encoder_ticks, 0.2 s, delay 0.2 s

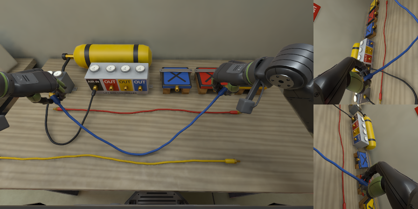R joints 42 50 -24 135 55 -96 3, 426 -222 1060, 25 -28 -93, 72 69 -1, 11, tips 16 31 124, 24 58 126, 7 57 125, -10 43 56, -22 41 51. L joints 24 104 -24 134 83 -42 -8, 387 331 1061, 28 25 -93, -68 73 0, 12, tips 16 -35 123, 24 -61 125, 7 -61 124, -10 -42 56, -22 -41 51. Torso joints 457. Base. Head 0 53. Camera 96 1 1418, 60 0 -80, 0 -100 0
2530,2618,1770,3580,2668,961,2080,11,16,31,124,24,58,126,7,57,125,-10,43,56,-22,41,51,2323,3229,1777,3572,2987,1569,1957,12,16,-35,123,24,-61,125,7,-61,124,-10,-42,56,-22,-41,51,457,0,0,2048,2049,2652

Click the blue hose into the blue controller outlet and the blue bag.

2549,2583,1740,3579,2694,987,2013,0,16,50,118,22,49,123,6,47,120,-10,43,55,-21,41,52,2382,2909,1867,3574,2901,1272,1904,0,17,-50,118,22,-53,122,6,-53,121,-11,-43,55,-21,-41,51,458,0,0,2048,2048,2652
